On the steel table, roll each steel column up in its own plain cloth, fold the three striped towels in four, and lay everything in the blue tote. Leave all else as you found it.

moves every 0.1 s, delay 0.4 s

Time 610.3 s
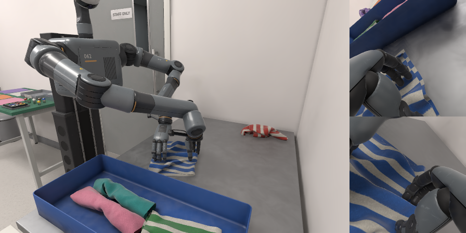C519 R521611441501600502515498599037t517522623i526574625m506577624r485572621e443529397 L486611444500600498515502599059t517493623i527416625m506418625r484418621e504527550

Rt500491500 Lt500504502r501507500
Rt501495500i500498500m500498500r500498500 Lr500505500
Rt501503500i500498500m500499500r500496500 Lt500505502i500499501m500500501r500501500
Rt501512500i500495500m500498500r500495500 Lt499510501i500496501m500496501r500495500
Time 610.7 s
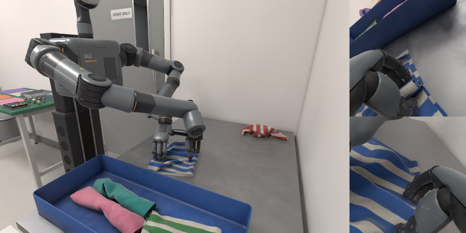C519 R521611441501600502514497599050t516515623i527581625m506582624r484581621e443529397 L486611444500600497515503599026t518468621i526427624m506425623r485424621e503527550

Rt501519498i499492499m500497499 Lt499514501i501493501m500493501r499491500
Rt501519498i499492499m500496499r500497500 Lt499514501r499491500
Rt501511499m500496500r500496500 Lt500512501i501494500m500496500
Rt501502500i500498500m500496500r500495500 Lt500510501
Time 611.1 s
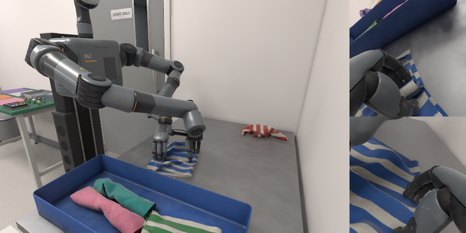C519 R521611441501600502514498599053t516511623i527580625m506581624r485579621e443529397 L486611444500600497515503599028t518471623i526427624m506427624r485430621e503527550

Rt500498501r500494500 Lt500508500
Rt500497501m500498500 Lt500502500i500501500m500502500r500502500
Rt500496501i500501500r500499500 Lt501495500m500501500r500506500
Rt500492502i500503501m500501501r500504500 Lt501485499i500506500m500503500
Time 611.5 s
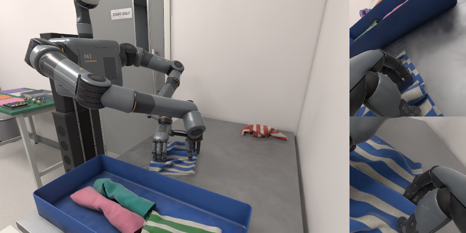C519 R521611441501600502515498599030t517528622i526572624m506577624r485575621e443529397 L486611444500600497515503599046t516483623i526421625m506421625r485421621e504527550

Rt500489502i500505501m500503501r499507500 Lt502477497i499511499m500505499
Rt500488502i500505501r499507500 Lt502477495i499512498m500506498
Rt500488501 Lt501487497m500506499r500504500
Rt500489501m500501500 Lt500498500i500504500m500505500r501506500
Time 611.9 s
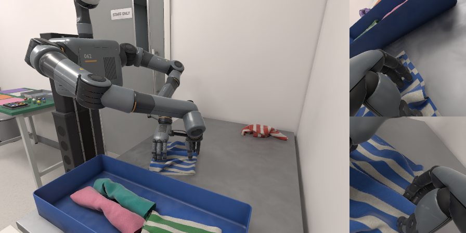C519 R521611441501600503515497599029t517528622i526572624m506574624r485570621e443529397 L486611444500600498515502599049t516487624i527420625m506422625r485423621e504527550

Rt500490500 Lt499505502i500500501m500503501
Rt500494500i500498500m500498500r500498500 Lr500504500
Rt500497500i500499500m500499500 Lt500506502i500498501m500500501r500501500
Rt500507499i500496499m500498499r501493500 Lt500509502i500496501m500497500r500496500
